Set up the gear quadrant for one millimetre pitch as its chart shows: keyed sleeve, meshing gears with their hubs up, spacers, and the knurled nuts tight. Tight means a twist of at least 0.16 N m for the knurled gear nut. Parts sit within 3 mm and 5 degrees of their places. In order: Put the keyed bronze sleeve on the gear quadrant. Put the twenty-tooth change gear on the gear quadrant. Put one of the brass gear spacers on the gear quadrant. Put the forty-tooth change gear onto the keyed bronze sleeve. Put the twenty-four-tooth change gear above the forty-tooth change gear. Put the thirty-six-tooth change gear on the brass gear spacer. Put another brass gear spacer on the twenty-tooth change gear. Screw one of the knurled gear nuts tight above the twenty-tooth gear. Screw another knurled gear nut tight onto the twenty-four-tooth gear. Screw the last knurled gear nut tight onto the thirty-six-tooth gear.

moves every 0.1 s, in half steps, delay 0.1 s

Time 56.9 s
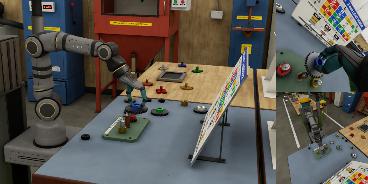C517 R498614582501600501589499454023t513522604i521557605m505557605e405568624

R461516521
R479518512
R491516504
hold
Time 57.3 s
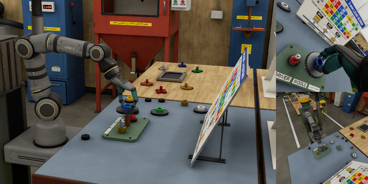C517 R492617585500600501588500453023t513522604i521557605m505557605e395570624

hold
hold
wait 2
R502502500
R502506500500498500500
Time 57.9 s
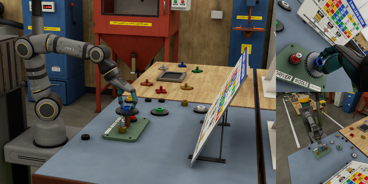C517 R492618585500600501588500453023t513522604i521557605m505557605e395570624

R502510500
R500510498
R500510498
R500512498
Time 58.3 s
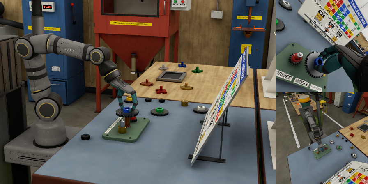C517 R492620586500600501589500454023t513522604i521557605m505557605e395570624

R500512500
R500512500
R500512500
R500512498
